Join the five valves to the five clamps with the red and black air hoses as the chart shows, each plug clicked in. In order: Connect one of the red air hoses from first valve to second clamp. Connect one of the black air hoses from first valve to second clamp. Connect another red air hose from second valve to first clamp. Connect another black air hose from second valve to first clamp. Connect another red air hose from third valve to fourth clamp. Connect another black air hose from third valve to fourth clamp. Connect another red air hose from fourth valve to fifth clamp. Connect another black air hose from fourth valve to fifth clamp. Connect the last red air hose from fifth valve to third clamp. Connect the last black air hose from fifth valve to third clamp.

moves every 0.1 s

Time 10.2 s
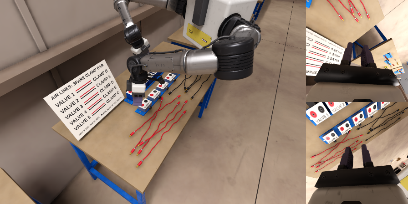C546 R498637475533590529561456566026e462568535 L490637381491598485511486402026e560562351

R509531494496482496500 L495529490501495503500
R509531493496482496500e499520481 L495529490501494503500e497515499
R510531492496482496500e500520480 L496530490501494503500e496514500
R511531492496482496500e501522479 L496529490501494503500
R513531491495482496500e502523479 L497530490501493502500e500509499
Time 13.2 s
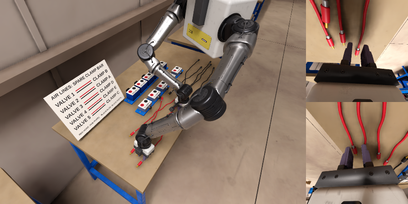C546 R557713438507599508423500564026e498635484 L496713358493599492577500436026e557610356

hold
hold
R506500500500499500500 L494500488500499500500
R511500500e508508500 L489500477
R509501499500499500500e508512504 L491501481500499500500
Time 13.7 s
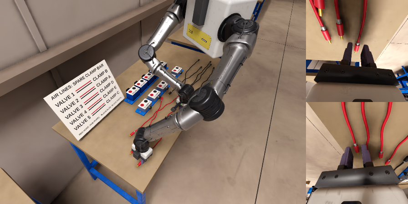C546 R560713438507599508423500563026e500636484 L493713352493599492577500436026e556612357

R503504500e505511506 L497503494
R500509501e505509505 L499509500
R500512500 L500512500
R500512500 L500512500
R500510500 L500511500
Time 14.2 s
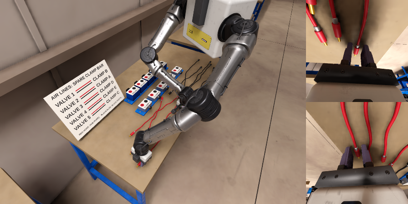C546 R561718438506599508422500563026e503641486 L492718351493599492577500437026e555616360

R500507500 L500508500
R500506500 L500505500
R500504500 L500503500
R500502500 L500503500
R500502500
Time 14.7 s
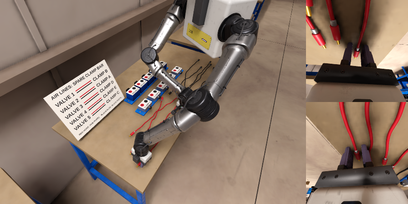C546 R561720438506599508422500563026e504642487 L492720351493599492577500437026e555618362

hold
hold
R500502500500500500474 L500503500500500500474
hold
hold
hold
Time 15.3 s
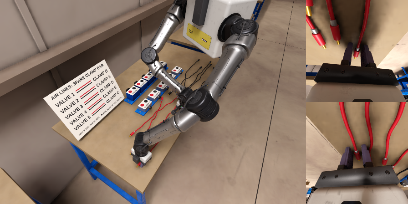C546 R561720438506600508422500563025e504642486 L492720351494600493577500437021e554618362

hold
hold
hold
hold
R500499501 L500499500
R500493501 L500493500
